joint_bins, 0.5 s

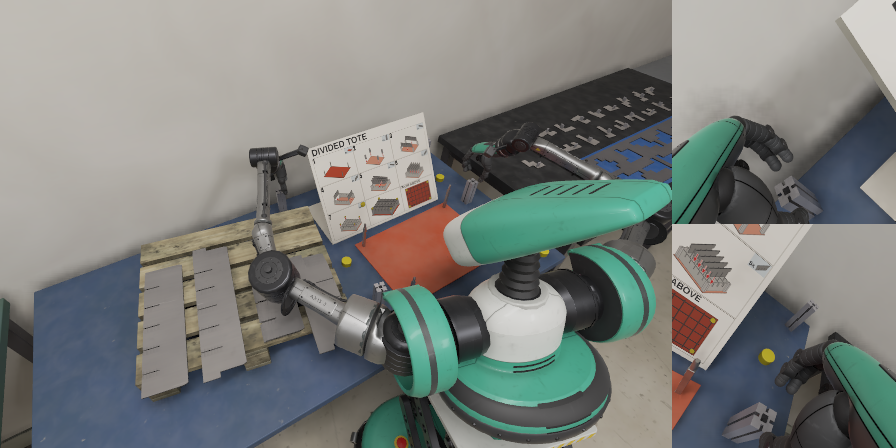R joints 113 63 -79 102 -103 70 -152, 627 -250 122, 3 0 -100, 98 22 3, 47, tips 15 16 124, 24 78 125, 7 78 125, -10 40 66, -22 39 60. L joints 108 51 -70 63 82 -67 12, 733 360 123, 3 -15 -99, -100 2 -3, 46, tips 15 -16 124, 24 -78 125, 6 -77 125, -10 -40 66, -21 -39 60. Torso joints 103. Base. Camera -164 418 858, 67 -17 -72, -25 -97 -1

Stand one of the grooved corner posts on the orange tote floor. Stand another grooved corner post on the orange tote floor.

113 134 124 134 122 110 127 121 128 129 128 128 127 128 128 127 128 128 128 128 128 128 128 115 133 125 133 115 143 149 120 128 127 128 128 129 128 128 129 128 128 128 128 128 128 128 128 128 128 128
